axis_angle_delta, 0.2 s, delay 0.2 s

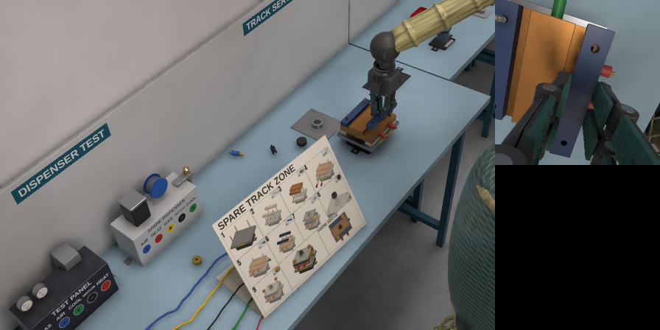R 656 -196 149, 0 0 -100, -98 -18 0, 24. Base. Camera -333 953 1440, 60 -38 -70, -62 -78 -11

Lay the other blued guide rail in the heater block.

position: 0.0 0.0 -0.9; gripper: 0.0
base: 0.0 0.0 0.0
